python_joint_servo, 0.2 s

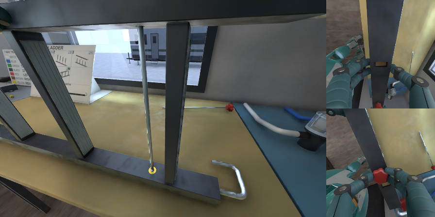R joints 145 47 -103 110 132 -71 120, 344 -16 336, 0 0 -100, 74 -68 0, 25, tips 0 -23 145, 12 18 146, -12 19 147. L joints 85 63 -43 112 105 -97 -135, 413 137 305, 0 -27 -96, 90 -41 12, 36, tips 0 26 145, 12 -27 146, -12 -27 146. Torso joints 472. Base. Head -10 30. Camera 197 -16 267, 85 -15 -50, -17 -98 0
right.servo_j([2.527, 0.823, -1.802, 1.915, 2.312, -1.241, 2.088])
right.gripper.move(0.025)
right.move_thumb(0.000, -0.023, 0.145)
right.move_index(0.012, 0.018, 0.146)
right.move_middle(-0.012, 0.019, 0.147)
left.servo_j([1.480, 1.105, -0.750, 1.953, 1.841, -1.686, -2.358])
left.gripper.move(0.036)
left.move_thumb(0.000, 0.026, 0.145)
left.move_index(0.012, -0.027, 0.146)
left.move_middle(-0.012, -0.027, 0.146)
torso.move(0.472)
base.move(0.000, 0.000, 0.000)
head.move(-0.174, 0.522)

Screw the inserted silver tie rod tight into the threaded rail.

right.servo_j([2.595, 0.807, -1.887, 1.915, 2.378, -1.191, 2.478])
right.gripper.move(0.010)
right.move_thumb(0.000, -0.015, 0.143)
right.move_index(0.012, 0.012, 0.144)
right.move_middle(-0.012, 0.010, 0.144)
left.servo_j([1.483, 1.107, -0.747, 1.953, 1.842, -1.686, -2.356])
left.gripper.move(0.021)
left.move_thumb(0.000, -0.006, 0.131)
left.move_index(0.012, 0.002, 0.135)
left.move_middle(-0.012, 0.001, 0.136)
